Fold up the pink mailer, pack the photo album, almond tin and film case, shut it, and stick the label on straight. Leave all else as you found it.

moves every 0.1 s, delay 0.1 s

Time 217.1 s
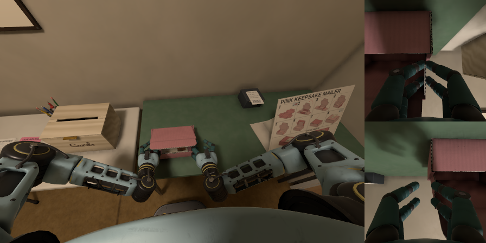C555 R528646318491546588401502489021t519481631i519519631m481519631r481481631e601585286 L464649318491545589400498491000t518506630i519494630m481494630r481506630e405583276 E492555

R523484508485501499500
R508478509479501498500 Lt500479488r500465472
R502475509477501498500
R501475508476501498500
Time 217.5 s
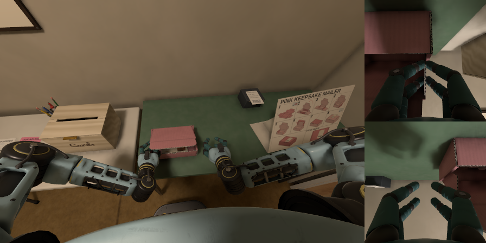C555 R536641320492561579401501490021t519481631i519519631m481519631r481481631e609574284 L464649319491545589400498491000t518506630i519494630m481494630r481506630e405583276 E492555

R500474508476500498500
R499475506476500498500
R497475503476500498500
R494475498475501498500
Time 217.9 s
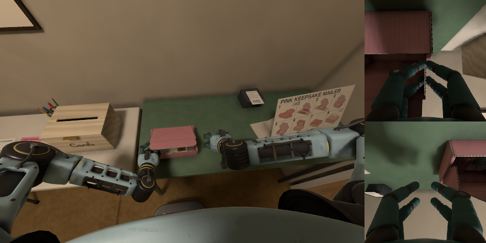C555 R536633323494580560401501490021t519481631i519519631m481519631r481481631e612565285 L464649318491545589400498491000t518506630i519494630m481494630r481506630e405583276 E492555

R491475495475501498500e492480516
R486476490475500498500e486484520
R480477486476500498500e480488524
R466481482480500498500e467493533
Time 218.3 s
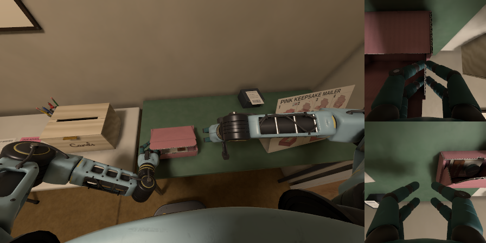C555 R533626320496594535400500490021t519481631i519519631m481519631r481481631e609560291 L464650318491545589400498491000t518506630i519494630m481494630r481506630e405583276 E492555

R452486481484500498500e456501539
R442493482e444505541
R437498484
R436501485
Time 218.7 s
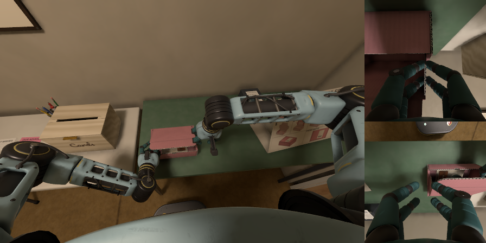C555 R518622314499598518400500490021t519481631i519519631m481519631r481481631e592560304 L464649318491545589400498491000t518506630i519494630m481494630r481506630e405583276 E492555

R438503485
R448507485
R460511486
R477516487
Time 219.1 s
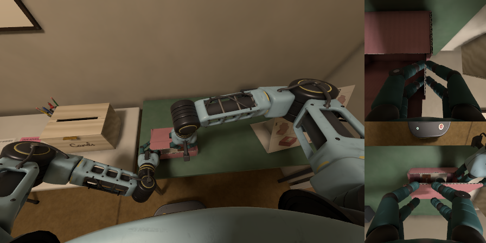C555 R498623309499598517400501490021t519481631i519519631m481519631r481481631e573564310 L464650318491545589400498491000t518506630i519494630m481494630r481506630e406583276 E492555

R490518489
R498514492
hold
hold
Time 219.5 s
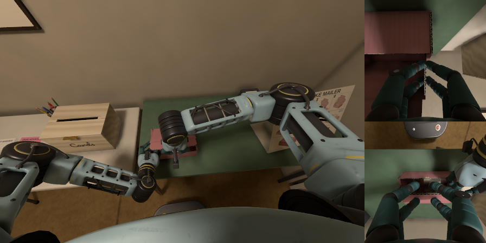C555 R494628306499598518400500490021t519481631i519519631m481519631r481481631e570567310 L464650318491545589400498491000t518506630i519494630m481494630r481506630e405583276 E492555

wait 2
Lt500489495i500519489m500520488r500480488
Lt500499500i500499500m500501500r500501500
Lt500502500i500498500m500498500r500502500
Lt500504500i500496500m500496500r500504500
